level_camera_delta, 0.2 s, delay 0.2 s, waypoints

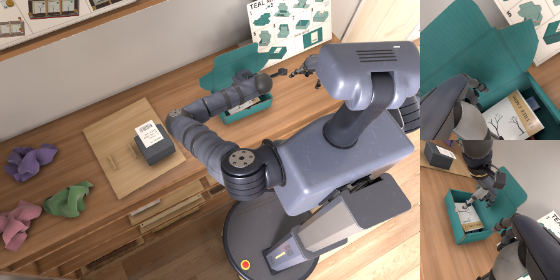R 345 979 731, -18 98 4, -92 -19 34, 64, tips 15 -8 124, 15 100 125, 6 43 75, -10 40 67, -21 39 59. L 132 1058 759, 1 100 9, 46 8 -89, 65, tips 15 8 124, 15 -100 125, 6 -43 75, -10 -40 66, -21 -39 60. Base. Camera 1171, -1 90 44, 100 1 0

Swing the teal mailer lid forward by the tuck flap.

R485495525478540525467t500524500i500476501m500500500r500500500l500500499 L480400490511505490470t500478501i500522501m500500500r500500500l500500500 B500500500
